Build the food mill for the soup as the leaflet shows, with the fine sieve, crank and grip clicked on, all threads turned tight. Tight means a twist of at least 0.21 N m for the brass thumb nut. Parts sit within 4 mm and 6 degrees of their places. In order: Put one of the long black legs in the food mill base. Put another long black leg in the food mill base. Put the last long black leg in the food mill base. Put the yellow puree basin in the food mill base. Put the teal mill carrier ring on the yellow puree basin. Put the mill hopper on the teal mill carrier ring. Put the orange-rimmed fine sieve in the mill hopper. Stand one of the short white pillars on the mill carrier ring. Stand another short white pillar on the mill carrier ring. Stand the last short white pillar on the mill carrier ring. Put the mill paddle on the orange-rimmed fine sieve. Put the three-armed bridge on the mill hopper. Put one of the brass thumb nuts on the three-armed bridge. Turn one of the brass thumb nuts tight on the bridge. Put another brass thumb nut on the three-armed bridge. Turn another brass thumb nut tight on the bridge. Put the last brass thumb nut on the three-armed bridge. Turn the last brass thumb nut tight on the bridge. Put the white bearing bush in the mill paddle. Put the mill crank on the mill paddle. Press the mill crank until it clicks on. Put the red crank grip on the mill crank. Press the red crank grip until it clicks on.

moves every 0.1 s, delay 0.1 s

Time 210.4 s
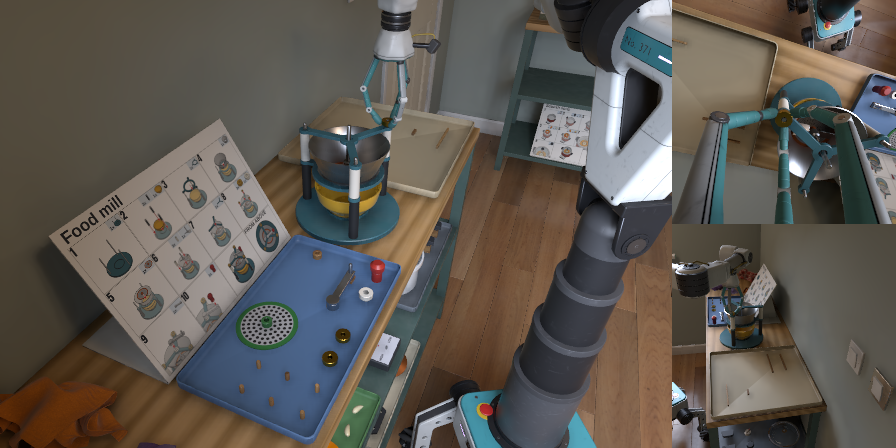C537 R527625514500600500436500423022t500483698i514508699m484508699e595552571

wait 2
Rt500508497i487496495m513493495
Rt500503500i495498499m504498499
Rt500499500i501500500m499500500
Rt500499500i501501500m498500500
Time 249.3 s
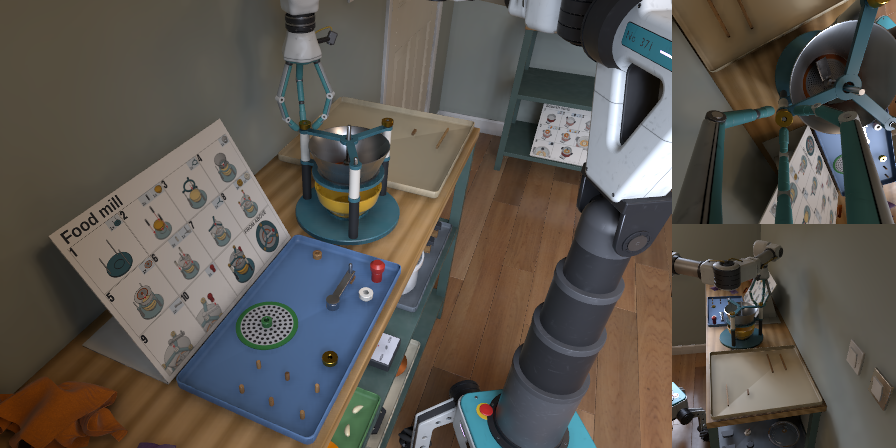C537 R481625509501600500529500404034t500477699i521512699m480511699e556558556

R501498498500416500500
R501499499500416500500
R501499499500417500500
R501499499500417500500e503498502
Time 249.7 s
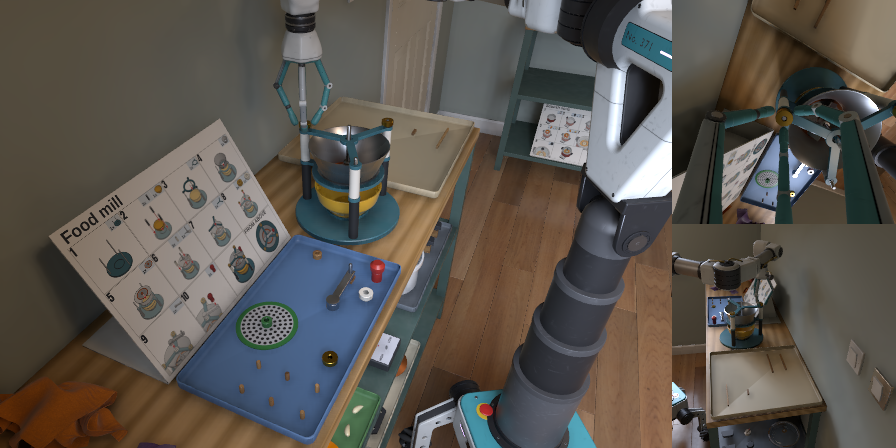C537 R480625509501600500593500464034t500477699i521512699m480511699e555558556

R502498499500417500500
R502498499500416500500
R501498499500416500500
R501499499500416501500
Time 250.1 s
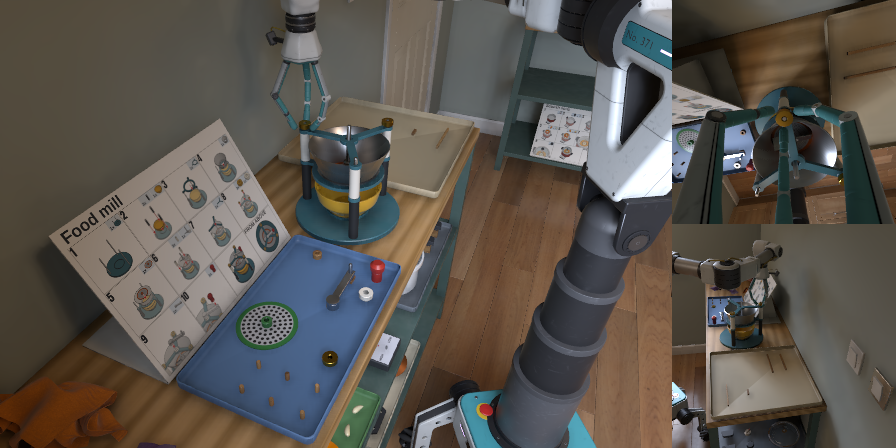C537 R481625509500600500587499550034t500477699i521512699m480511699e555557556

R501499499500417501500
R502499499500417500500
R502498499500417500500e501497501
R501498499500417500500
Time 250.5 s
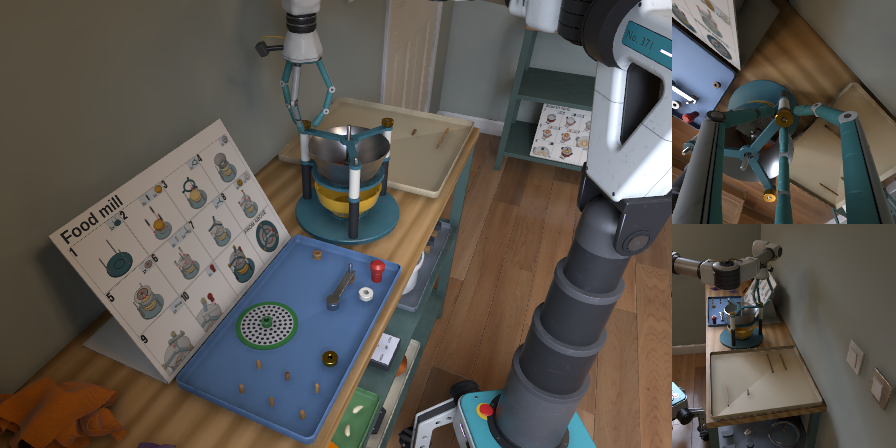C537 R481625509500600500515500599034t500477699i521512699m480511699e556558557

R501498499500416500500
R501499499500416500500
R502499499500416500500
R501499499500417500500t500502500i499499500m502499500
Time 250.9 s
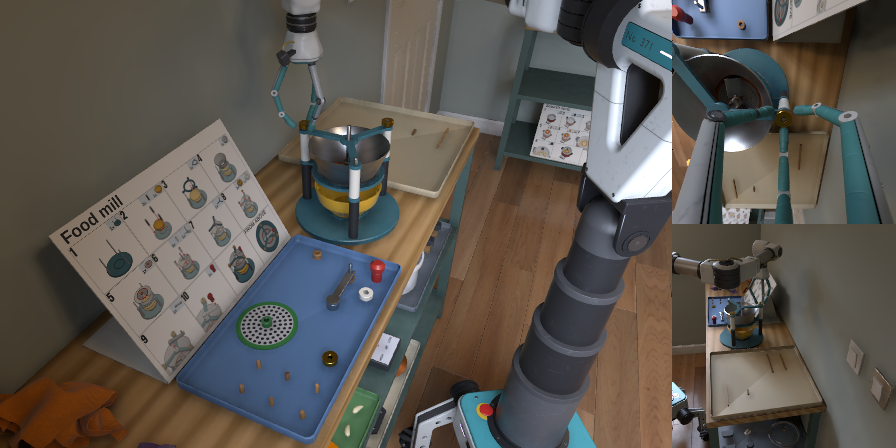C537 R480625509499600500432500573034t500477699i521512699m480511699e556557557

R502499499500417500500t500505500i497498500m504498500
R501498499500421500500
R501498499500441500500t500505500i497498500m504498500
R501498499500469500500t500500501i497498500
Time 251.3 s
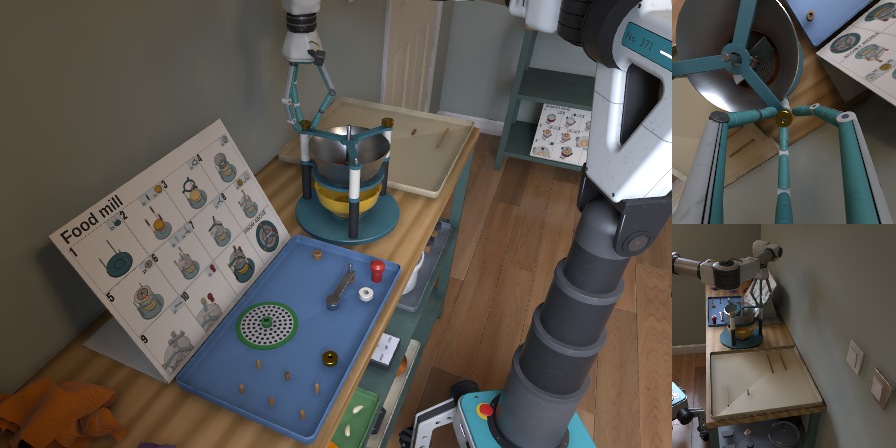C537 R481625509500600500400500495027t500481700i518510699m483509699e556558557

R501499499500510500500t500500499i497498501m500501500e500498500
R501499499500544500500t500505499i497499500m505499499
R501499498500567500500t500512496i490495496m512494496
R501499498500577500500t500515496i485493494m516490494
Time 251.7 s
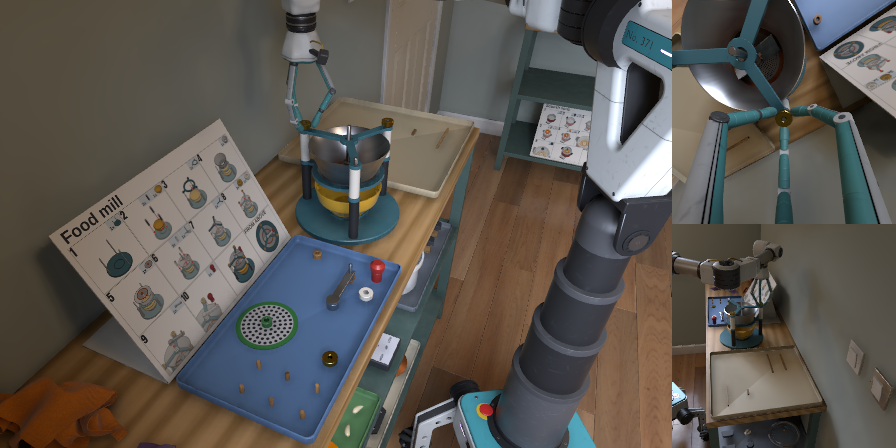C537 R481625509500600499400500504024t500482700i516508700m485510699e556558557

R501498499500581500500t500513496m515488494
R501498499500583500500t500512496i485494495e501498501
R501498499500583500500
R501498499500584500500
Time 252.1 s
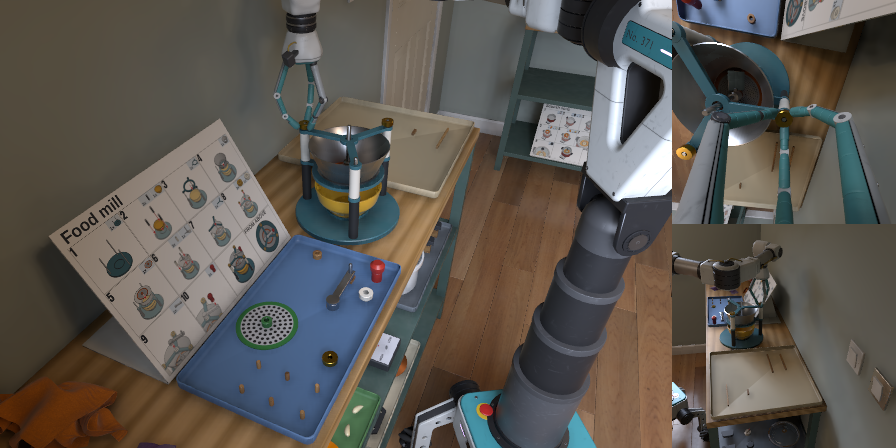C537 R481625509500600500438500579021t500483699i515507699m485510699e556558557

R501498499500584500500
R501498499500584500500
R502498499501583500500
R502498499501583500500i485495495m514487494
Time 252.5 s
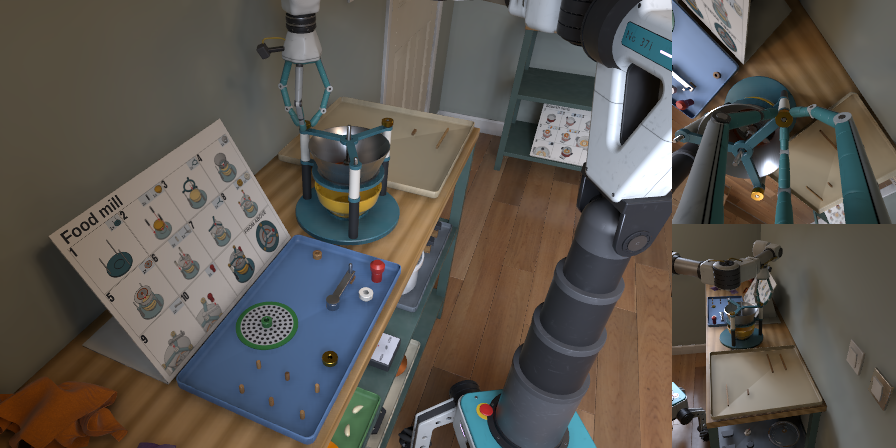C537 R480625509500600500523500597021t500484699i515508699m485510699e556558557

R502498498500583500500e500500500
R502498498500584500500
R502498498500584500500
R502498498500584500500t500513496i482494493m516486493
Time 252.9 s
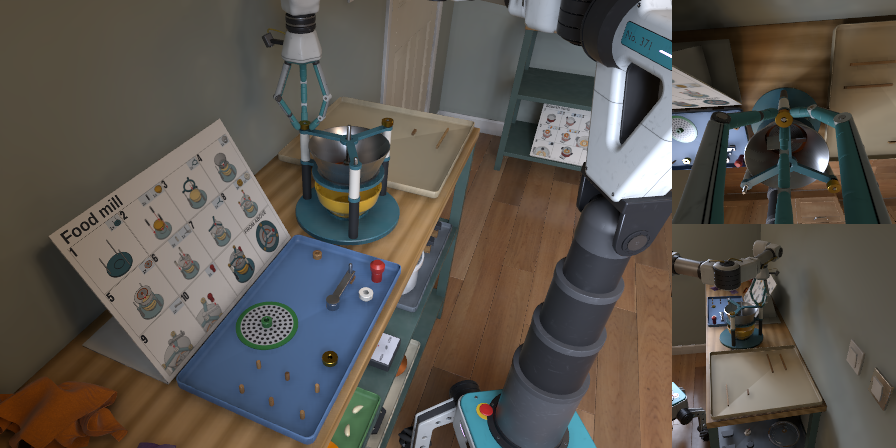C537 R480625510500600500590500543021t500483699i515508699m485509699e556558556

R501498498500583500500t500515495i480493492m519484491
R501498498500583500500t500516494i478491491m521483490e500500500
R501498498500583500500
R501498497501584500500
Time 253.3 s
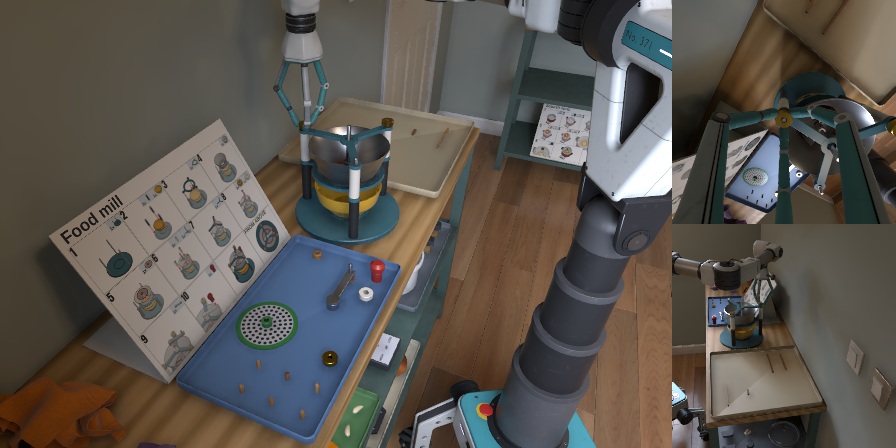C537 R481625510500600500590500456021t500484699i514508699m485509699e556558556

R501498497501584500500t500516495
R501498497500584500500
R501498498500583500500e501498501
R501498498500583500500
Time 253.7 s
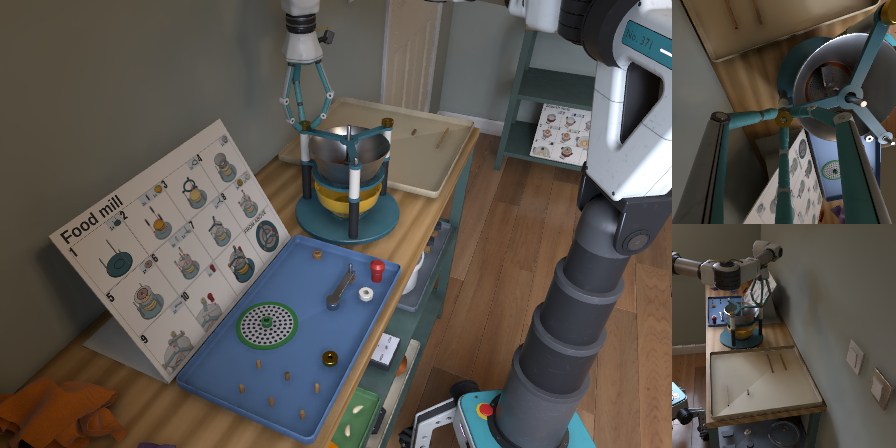C537 R481626510500600500521500402021t500483699i515508699m485509699e556559556

R500498498500583500500i478493491
R500498498500580500500
R500498499500559500500
R500498499500535500500
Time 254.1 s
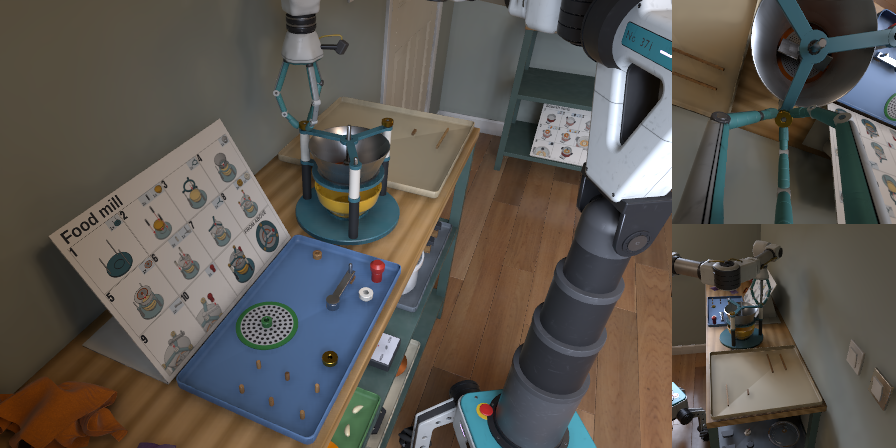C537 R481626509500600500439500421021t500483699i514508698m485508699e556558556

hold
hold
hold
hold
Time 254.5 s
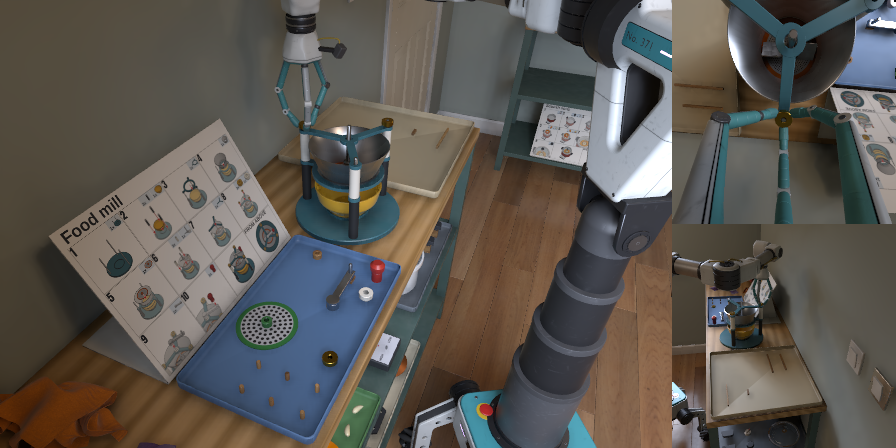C537 R481626509501600500424500435021t500483699i514508698m485508699e556558556

Rt500512496i484494494m516488493
Rt500504499i494498498m506496498
Rt500499500i501500500m499500500
Rt500499500i501501500m499501500
Rt500499500i501501500m498501500
Rt500499500i501502500m498501500
Rt500498500i502502500m497501500
Rm498501500
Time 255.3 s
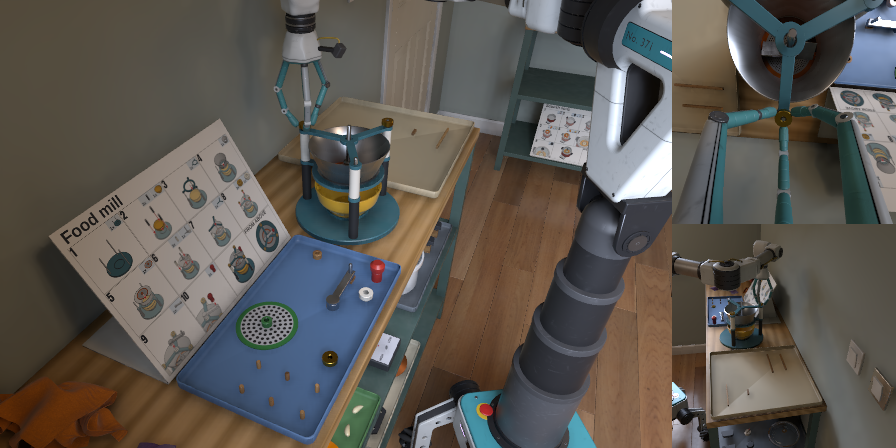C537 R481625509500600500424500435027t500480699i517509699m482510699e556558556

hold
Rt500499500
R502498499500496500500t500499500i501501500m500501500
R502498499500475500500t500499500
R502499499500451500500t500499500i501501501
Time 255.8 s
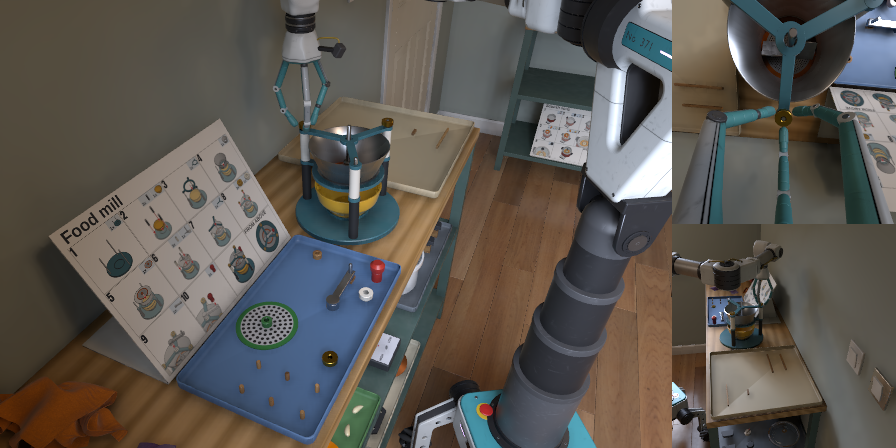C537 R480625509500600500424500435031t500478699i519511699m480511699e556558556

R501499499500432501500i501500501
R501499498500422501500e500498500
R501498498500419501500
R501498499500417500500
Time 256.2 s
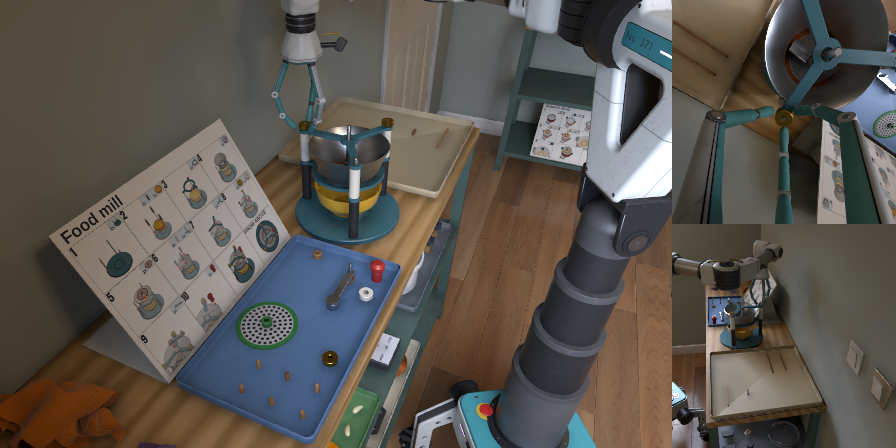C537 R480626509500600500475500403033t500477699i520512700m480511699e556559556

R502499499500417500500
R501499499500416500500
R501499499500416500500
R501498499500416501500
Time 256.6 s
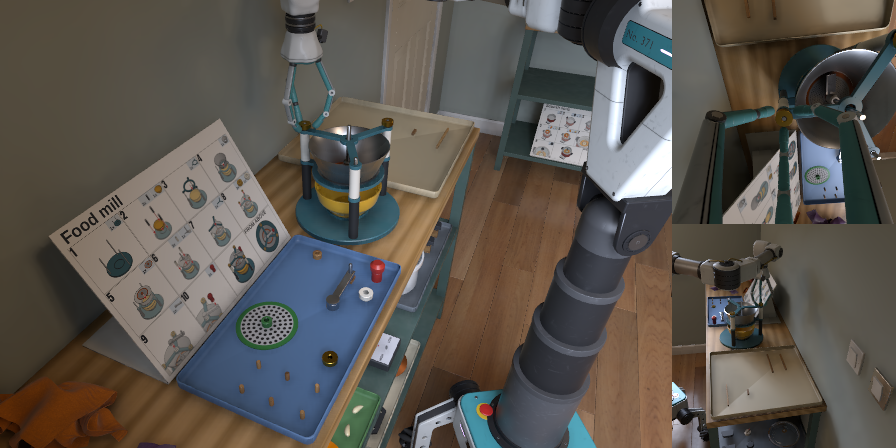C537 R480625509501600500559499419033t500477699i520511700m480511699e556558556

R502498499500417501500e501497501
R502498499500417501500
R502498499500417500500
R501499499500417500500
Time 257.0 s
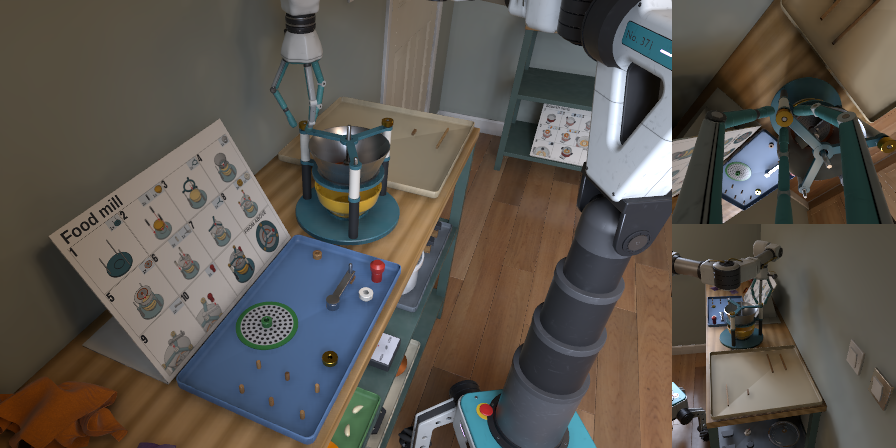C537 R481625509500600500600500496033t500477699i520511700m480511699e556558556

R501499498500416500500
R501499499500416500500
R502498499500416501500
R502498499500417501500e503499502
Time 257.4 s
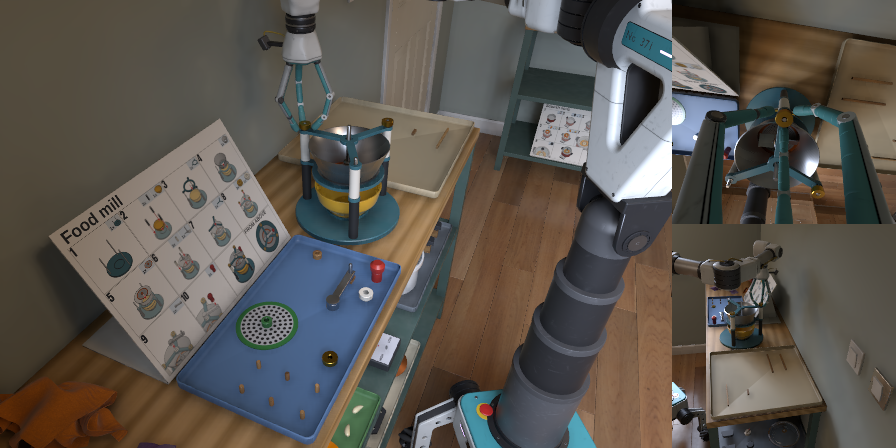C537 R480626509500600500565500576033t500477699i520511700m480511699e556558556

R502498499500417500500
R501499499500417500500
R501499499500417500500
R501499499500416500500
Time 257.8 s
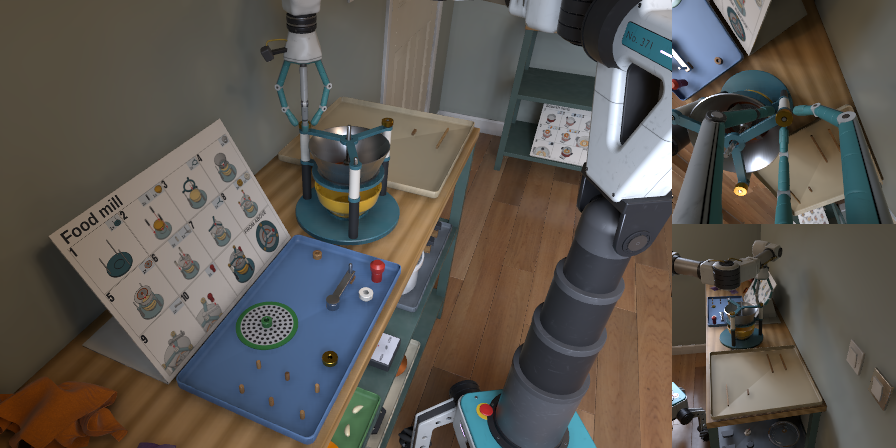C537 R481625509500600500482500598033t500477699i520511700m480511699e556558557

R501498499500416500500e501497501
R501498499500416500500t500502500i497498500m502499500
R501498499500417500500t500505500i495497500m504498500
R502499499500421500500i495497500m504498500
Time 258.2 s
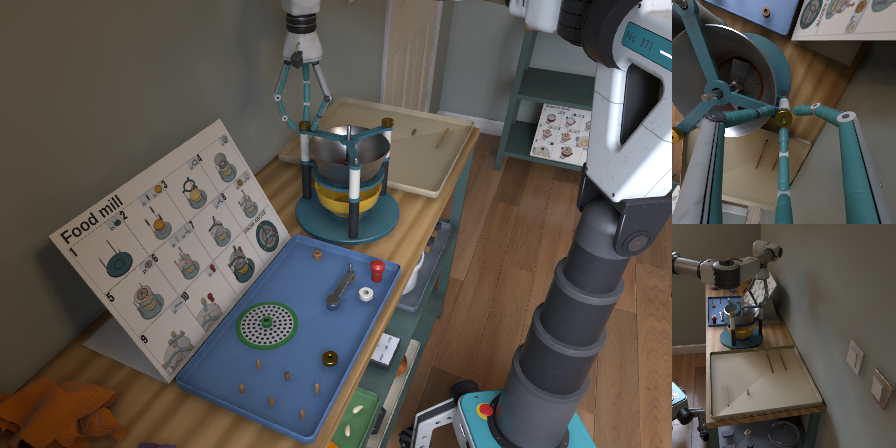C537 R480625509500600500412500547032t500477699i519511700m481511699e556557557

R502498499500442500500t500505500i496498500m504498500
R502499499500469500500t500504499i494497498m505497499
R501499499500508500500t500510496i487492494m513493495
R501499498500540500500t500511495i485489493m516493493
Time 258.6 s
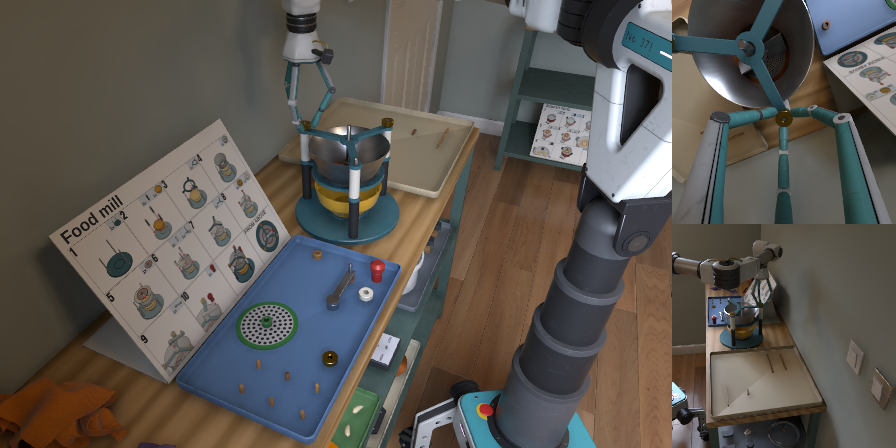C537 R481625509500600500402500480024t500482700i515510700m483508700e556557557

R501498498500561500500t500511496m516494494
R501498498500571500500i485491494m514494495
R501498498500575500500e500499500
R501498498500576500500
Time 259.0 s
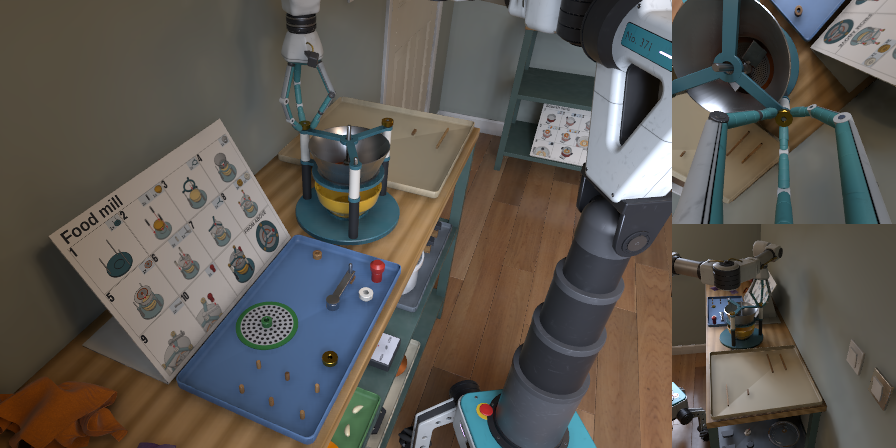C537 R481626510500600500405500530022t500482698i515508699m485508699e556558557

R501498498500577500500t500512496i482490493m516492494
R501498498500577500500t500511497i484491494m515493495
R501498498500577500500t500513496i482489492m518492493
R501498498501577500500t500515495i479488491m520491492
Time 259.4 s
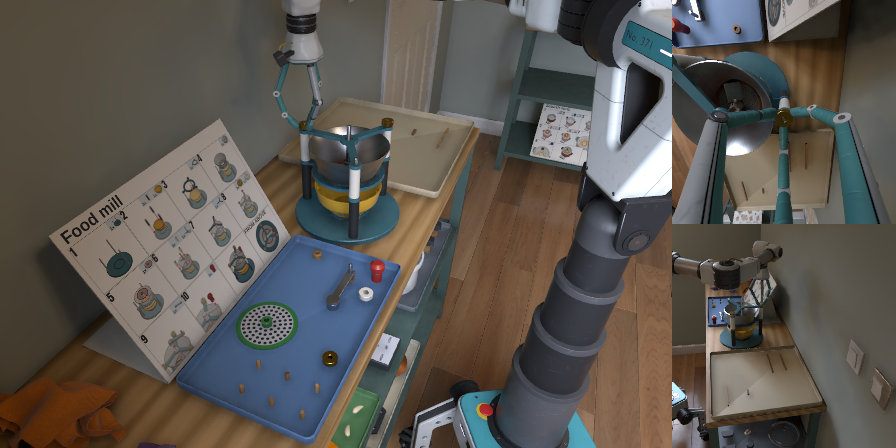C537 R481626509500600500457500590022t500483698i515508699m485508699e556558557

R501498498501577500500i478487490m521490491e501498501
R501498499501577500500
R501498499500577500500t500509498i485490494m514493495
R501498499500577501500
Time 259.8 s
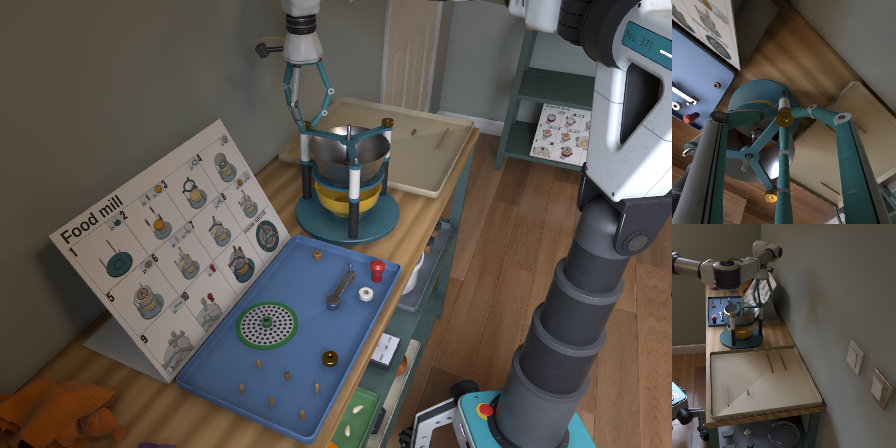C537 R481626509500600500537500593021t500483698i515508699m486508698e556558556

R501498499500577501500i484491494
R501498499500577500500t500510497
R501498499500577500500i482494494m512490495
R501498499500578500500t500510497i480497494m511487495
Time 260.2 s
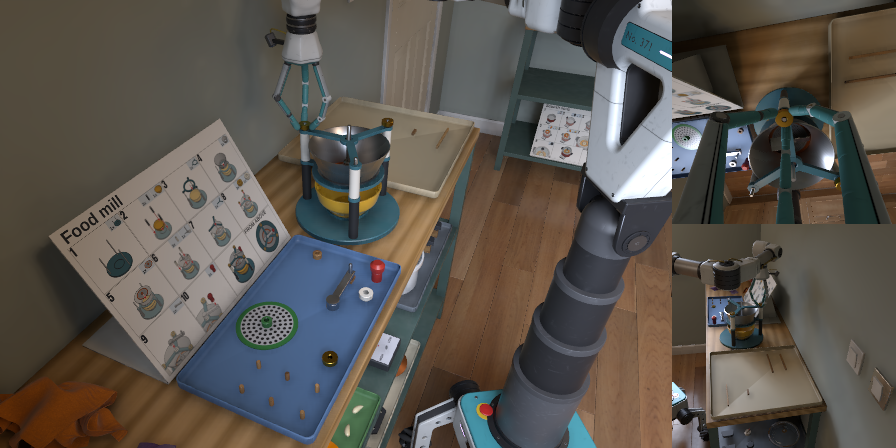C537 R481626509500600500594500535021t500483698i517505699m488512698e556558557

R501498498500578500500e500499500
R501498498500577500500i479498493m511485494
R501498498500577500500t500512496i476498492m513482493
R501498498500573500500t500514495i473499491m514479492
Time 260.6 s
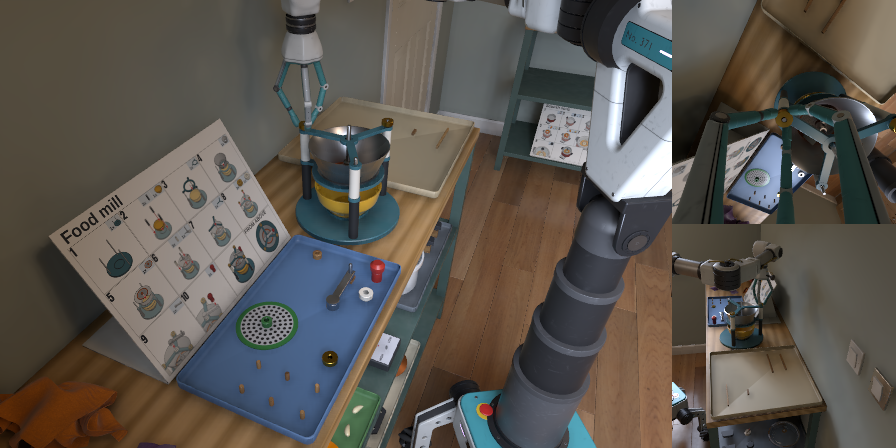C537 R481626510500600500589500455021t500484698i517503699m488513698e556558556

R501498498500555500500i472501491m513478492
Ri471503491m512476492
Ri470504491m511475492
Ri470506491m510473492
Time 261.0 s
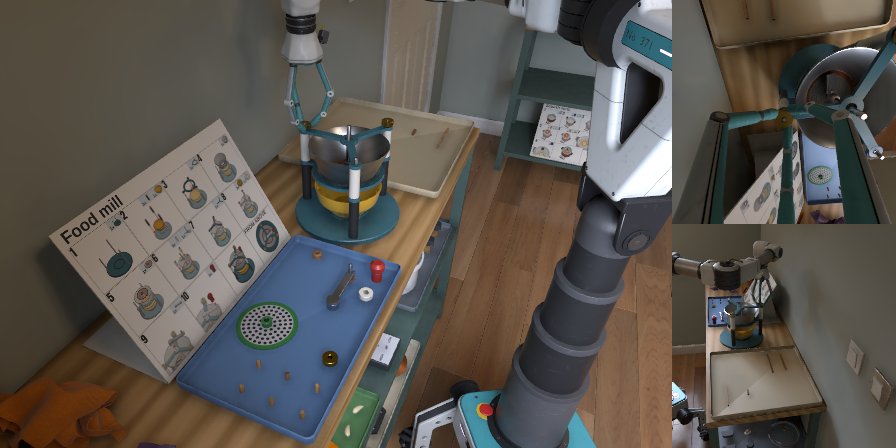C537 R481626510500600500545500411021t500484698i517502699m490514698e556558556

hold
Rt501514495m510472491
R501498498500501500500t501511497i480498494m512484494
Rt500504499i492502498m503493498
Rt500499500i500501500m499500500
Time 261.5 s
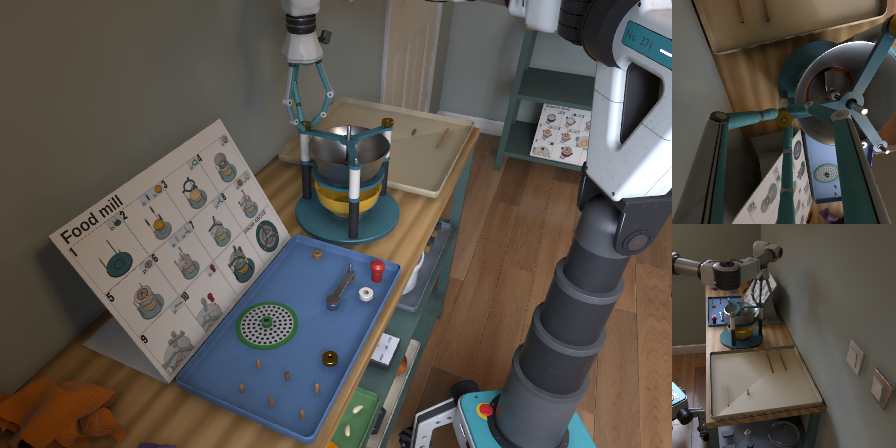C537 R481626510500600500541500409021t500484698i517501699m490514698e556558556

R501498498t500499500i501502500m498500500
Rt500498500i501502500m497500500
Rt500498500i501503500m497500500
Rt500494500i504506500m494502500
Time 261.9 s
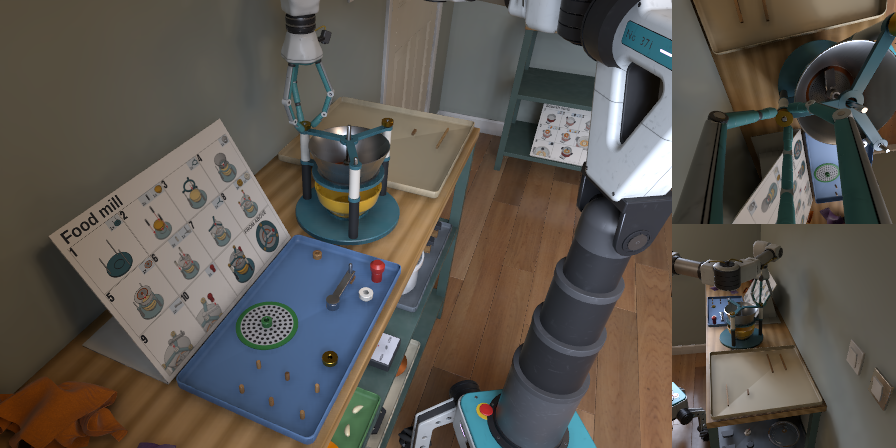C537 R480626509500600500540500409026t500481698i520502699m487515698e556558556

Rt500492500i506510500m492501500
Rt500495501i504509501m492499501
Rt500498501i501505501
R502497499m497499501
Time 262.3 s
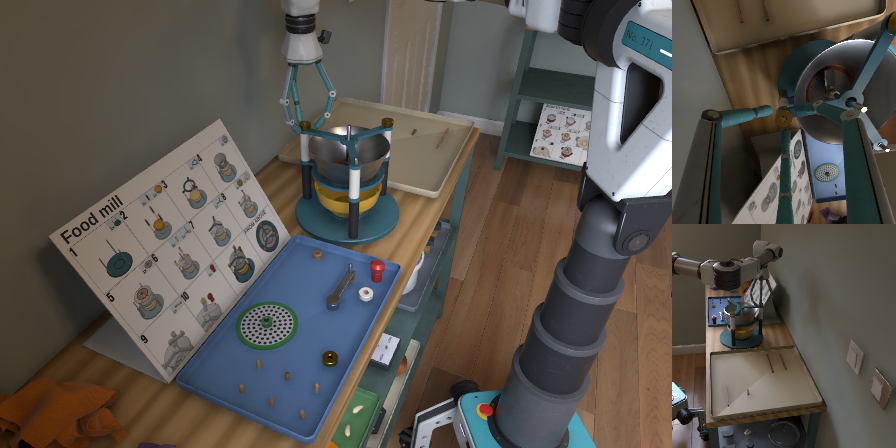C537 R480626509500600500540500408041t500473699i525512699m478515699e556558556

R502488499i499501500
R502478496500498500500
R503471483500491500500t500499500
R505472467500482500500
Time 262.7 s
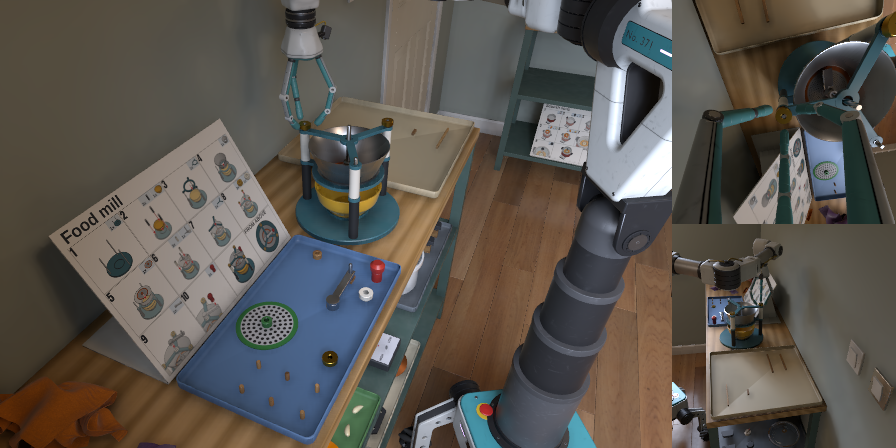C537 R481622509500600500541500409042t500473699i524514700m477514700e556558556

R507485450500473500500e481495487
R508502438500466500500
R509514432500462500500
R510521429500460500500
